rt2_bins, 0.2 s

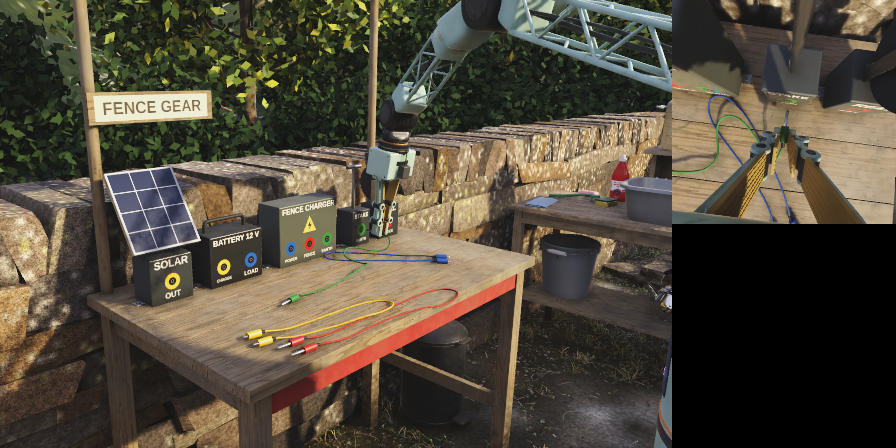R 1030 -383 70, 17 0 -99, 0 -100 0, 14. Base. Camera -50 941 514, 67 -70 -25, -72 -69 1

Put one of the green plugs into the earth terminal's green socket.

0 129 128 128 128 128 128 255 128 128 128
